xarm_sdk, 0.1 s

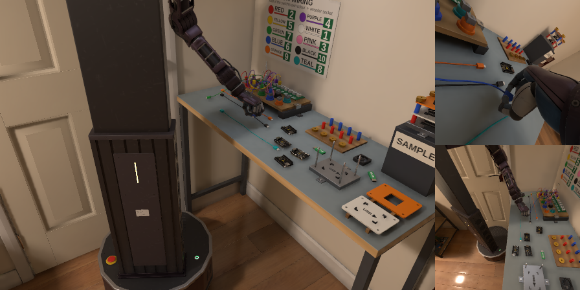R 121 -431 839, -10 -12 -99, -36 -92 15, 3, tips 15 28 90, 15 48 92, 5 38 53, -9 35 47, -18 35 43. Base. Camera -1058 -228 1446, 85 -4 -53, -4 -100 1
arm.set_servo_cartesian([121.0, -430.6, 839.1, 171.5, 2.8, -21.8])
arm.set_gripper_position(31)
arm.move_thumb(15.0, 27.6, 90.5)
arm.move_index(15.2, 48.5, 91.8)
arm.move_middle(5.2, 37.8, 53.1)
arm.move_ring(-8.8, 35.2, 47.0)
arm.move_little(-18.1, 34.8, 42.5)
base.move(0.0, 0.0, 0.0)

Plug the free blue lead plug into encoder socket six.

arm.set_servo_cartesian([85.9, -449.9, 827.6, 174.3, 1.7, -8.3])
arm.set_gripper_position(4)
arm.move_thumb(17.0, 45.0, 80.2)
arm.move_index(19.2, 31.8, 79.9)
arm.move_ring(-9.0, 35.4, 46.8)
arm.move_little(-17.5, 34.0, 43.1)
base.move(-0.1, 0.0, 0.0)
